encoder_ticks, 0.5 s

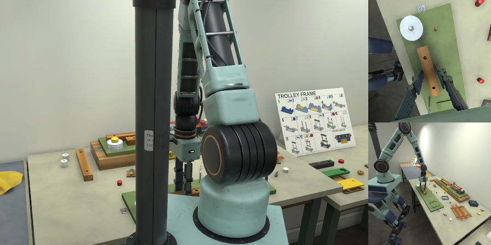R joints -30 31 -9 128 13 22 69, 375 138 47, -1 0 -100, 85 53 -1, 42. Torso joints 376. Base. Camera -582 27 627, 93 11 -35, 14 -99 4
1712,2406,1948,3501,2191,2299,2828,42,376,0,0,2048

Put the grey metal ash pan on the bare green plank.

1709,2314,1919,3463,2144,2427,2802,73,375,0,0,2048
